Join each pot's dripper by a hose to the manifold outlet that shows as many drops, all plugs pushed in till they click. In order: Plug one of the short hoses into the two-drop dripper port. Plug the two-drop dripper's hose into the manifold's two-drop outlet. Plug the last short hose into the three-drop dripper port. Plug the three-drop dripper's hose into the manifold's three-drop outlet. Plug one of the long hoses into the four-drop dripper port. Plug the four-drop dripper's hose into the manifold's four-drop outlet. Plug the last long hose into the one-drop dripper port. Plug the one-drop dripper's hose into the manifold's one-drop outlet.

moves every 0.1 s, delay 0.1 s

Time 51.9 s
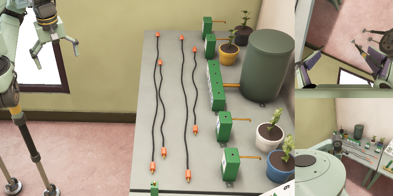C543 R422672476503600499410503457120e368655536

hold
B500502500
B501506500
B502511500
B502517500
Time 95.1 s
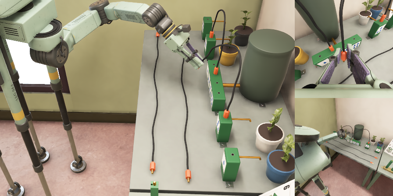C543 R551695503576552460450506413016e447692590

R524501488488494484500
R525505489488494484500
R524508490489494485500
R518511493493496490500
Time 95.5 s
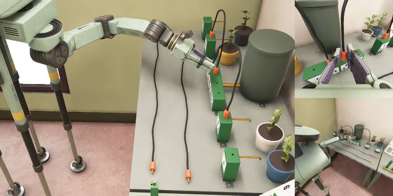C543 R560696498588527460458501409016e450712584

R511513495497498496500
R504508499
R501504500
R500501500500500500500
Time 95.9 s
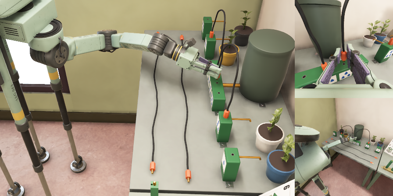C543 R563700496589523461460500408016e451719581

hold
R500500500
hold
R501504500
R502508499
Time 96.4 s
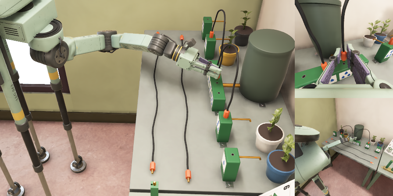C543 R563700496589522461460500408016e450719581

R502509499
R501508499
R500508500
R500508500
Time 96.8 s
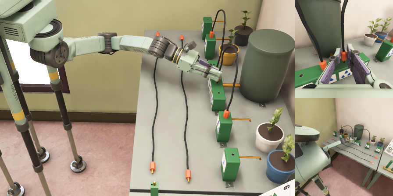C543 R564704496589522461460500408016e450722580

R500509500
R501513500501500502500
R502516500501500504500
R503518499
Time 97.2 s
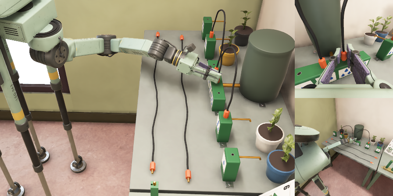C543 R564705496589522461460500409016e449724580

R503521499502500505500e501498500
R504524499502500506500e502497500
R504523499e502497500
R504523499502499506500
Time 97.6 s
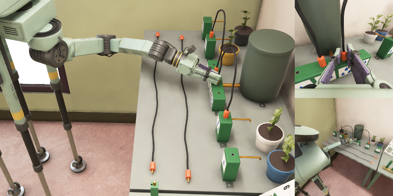C543 R564707496589522460459500409016e449724580

R503518499502499505500
R503511500501499504500
R502504500501499502500
R501498500500500501500
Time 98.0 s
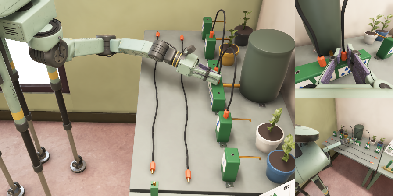C543 R564707496589522461460500408016e449724580

R501497500500500500500
hold
hold
R500497500501500499510
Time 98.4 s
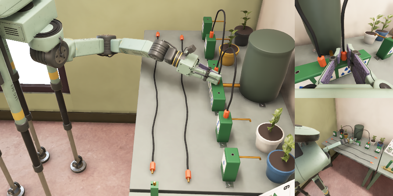C543 R564707496589523461460499408016e449724580

R500497500501500499508
hold
hold
R500501501500500500506
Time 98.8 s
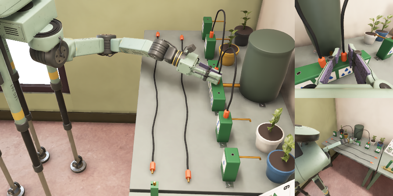C543 R564706496589522461460500409024e449723580

R496498502
R490494504
R479487508502501501500e487486515
R470482511506503503500e483469524
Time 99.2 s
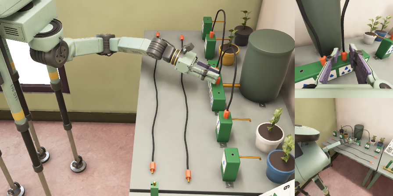C543 R558702499589524460459502409030e446722583

R464479515511506506500e479450530
R463480518514508508500e474437531
R465484524516509509500
R469488529516510509500
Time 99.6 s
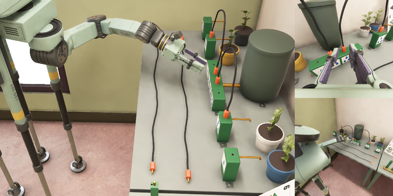C543 R543695507581541458449515415030e436699595

R474493533516510510500
R478497537516510510500
R482500539515510510500
R484502541515510511500
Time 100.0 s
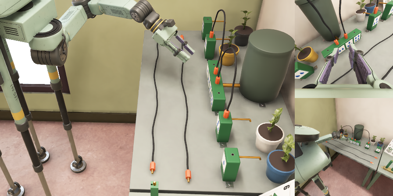C543 R535694522568560459435524428030e424682599

R484502543515510511500
R484502545515510511500
R485503547515511511500
R485503550515511511500
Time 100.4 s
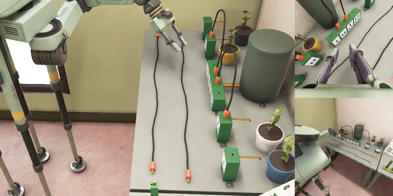C543 R529695538555575464424527441030e419677600

R485503551515511511500
R484503553515511511500
R485504554514511512500
R485504555514511512500
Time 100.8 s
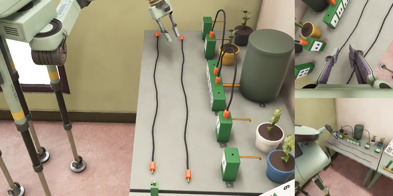C543 R522697562535590474411523462030e418671599

R486505556514511511500
R486507555514511511500
R486513553514511511500
R487519550514512511500
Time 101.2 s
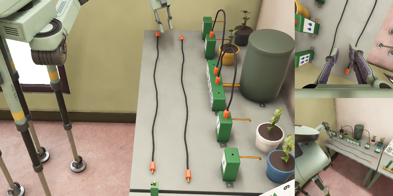C543 R517699582520597486404516478030e419667598

R487526548514512512500
R489530542513512511500
R490533537512511510500
R491531529509509508500
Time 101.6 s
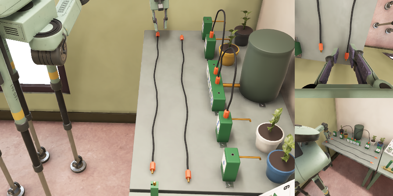C543 R512713601502600503400502498030e421667598

R494524520506505504500
R497516512
R498507505501500500500
R499502502
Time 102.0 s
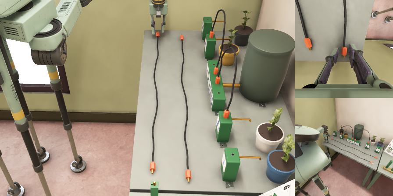C543 R510718605500600506400500501030e421669598

hold
hold
R500505501500501500500
R500511501499502500500
R500515501
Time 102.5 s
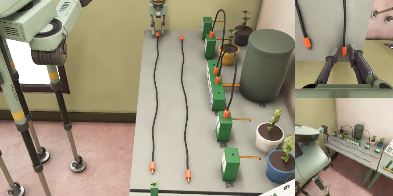C543 R510720605500600506400500503030e421670598

R500514501499501500500
R500512500
R500509500
R500505500
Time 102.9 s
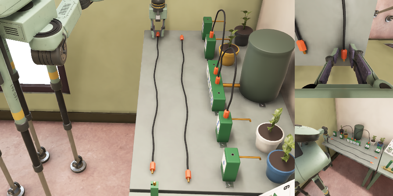C543 R510725606500600505400500504030e420673599

hold
R500501500500500500470
hold
hold
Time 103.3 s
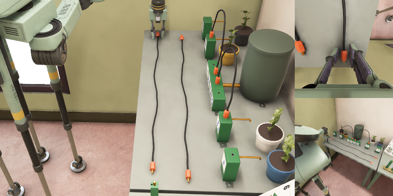C543 R510726606500600505400500504024e420673599

R500500500
R500500500
hold
hold
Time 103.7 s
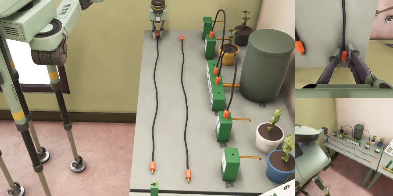C543 R510726606500600505400500504016e420673599

hold
R500499500
R501495500
R503490499499499499500
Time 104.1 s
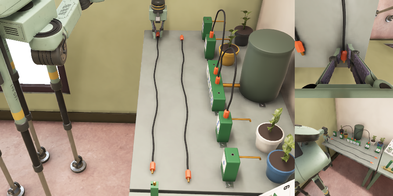C543 R510725606500600505400500504016e420673599

R506482499496496496500
R509475499492492493500
R512471498488489490500
R513472497487488489500
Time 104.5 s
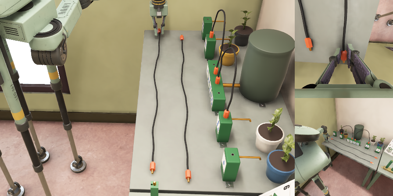C543 R513717605507600498400507496016e420672599

R515474497487488488500
R517475497487488488500
R518476497487489489500
R519478496487489489500
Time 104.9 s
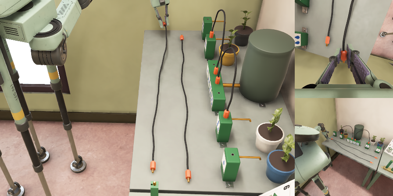C543 R519707604524595482405520477016e419674599

R521479496487489488500
R521481497488489488500
R521483497487489488500
R522485497487488488500
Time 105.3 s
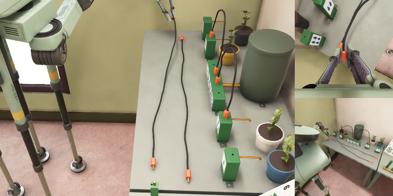C543 R528698602542586471414528458016e419677600

R522487498487489488500
R522488499487489489500
R522489501487489489500
R522490501486489488500
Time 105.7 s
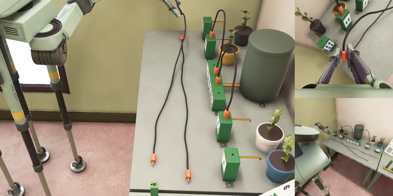C543 R538692602562569464429531437016e420684600

R522491501486489488500
R521492502487489488500
R521492503487489488500
R520493504487489488500
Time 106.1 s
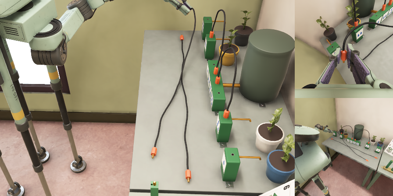C543 R547689602578551463444528422016e420692600

R520495504486489488500
R520496504486490489500
R520498505486490489500
R520499505486489489500
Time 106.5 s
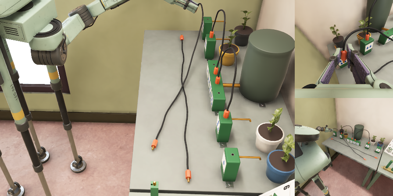C543 R554687604588533466458520411016e421702598

R520501505486489488500
R520503503486489489500
R520507503487490490500
R520510502489492492500
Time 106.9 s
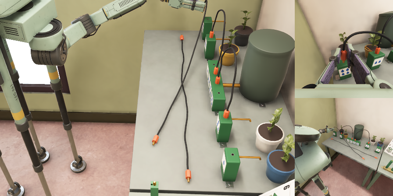C543 R564688606597511477476505403016e423712596

R514511501494495495500
R506509500498498498500
R501505500
hold
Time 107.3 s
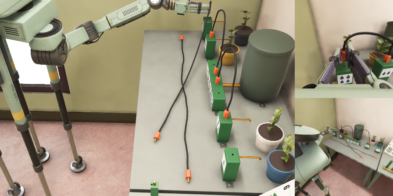C543 R567692606598505481481500402016e425716594

hold
hold
R500504500499500500500
R500508500498500501500
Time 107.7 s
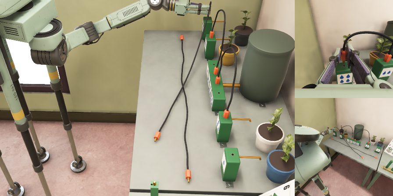C543 R568692606598505481481500402016e425717593

R500510500
R500508500
R500508500
R500509500
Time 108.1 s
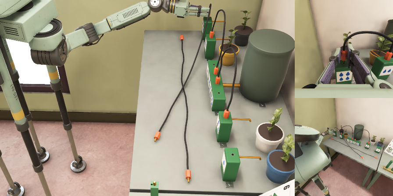C543 R568695606598506481481499402016e425719593

R500510500
R501513500500500502500
R502516500500500504500
R502518500500500505500
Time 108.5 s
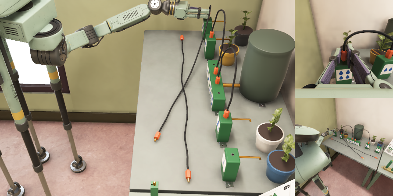C543 R568698606598505481481498402016e425720592

R503522500500500505500
R503525500500500506500
R503526500
R503523500500501506500
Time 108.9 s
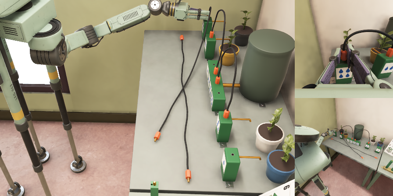C543 R568699606598506481481498402016e425720592

R503518500500501505500
R502511500500501504500
R501504500501500502500
R500498500501500500500
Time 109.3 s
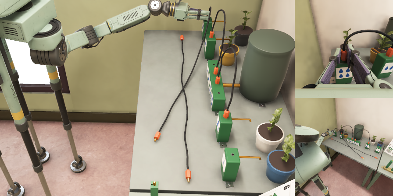C543 R568699606598506481481498402016e425721592

R500497500
hold
hold
R500497501500500500510
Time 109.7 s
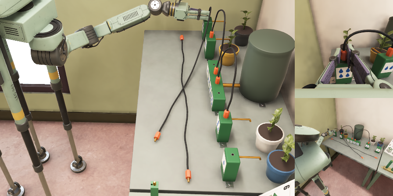C543 R568699606598506481481498402016e424720592

R500497501500500499508
hold
R500502499
hold
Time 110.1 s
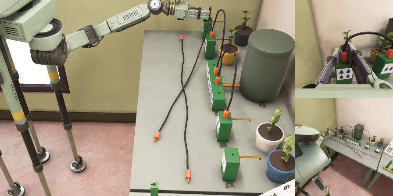C543 R568698606598505481481499402026e425720592

Re503507497
Re506512494
R499501500500500501506e506512493
R497498501
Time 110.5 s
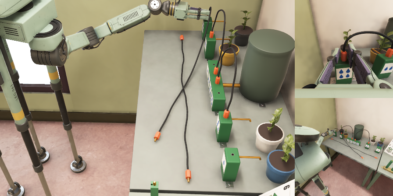C543 R568698606598505481481498402024e426724590

R490495502
R479489504499500500500
R468483504497499502500
R458478500494498506500
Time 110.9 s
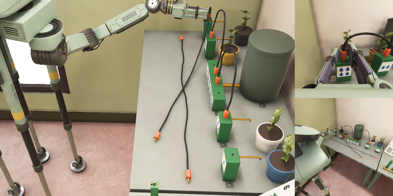C543 R562695607598506481481497402030e420724592

R454477491491497510500
R457483475490497512500
R465491459489497512500
R476499449490497513500
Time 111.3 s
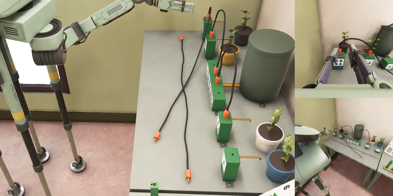C543 R542687598597519485488481402030e402715597

R483503445490496514500
R486505441491496514500
R487506441491495514500
R488505442491495514500
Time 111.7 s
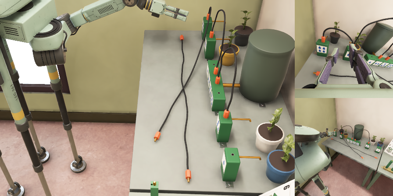C543 R536688578594533487498469405030e398705599

R488505441491495515500
R488505443492494515500
R488504443493494515500
R487505442493494515500
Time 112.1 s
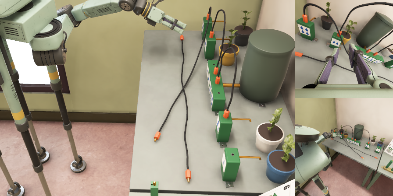C543 R531690554586551490514460409030e408694601

R488505443493493515500
R488505442493492516500e546457493
R488505443494492516500e548455488
R488505443494492516500
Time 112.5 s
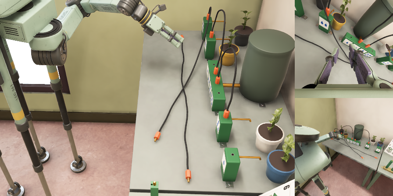C543 R526692531574567493532457416030e426677598

R488505442494491516500
R488506442495491517500
R488506442495490517500
R489505442495489516500
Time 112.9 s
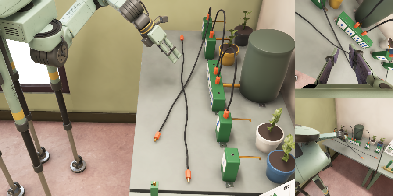C543 R520695504555584497554462425030e449663586

R489506442495489516500
R488506442495489517500
R488508444496488516500
R489511445496487516500
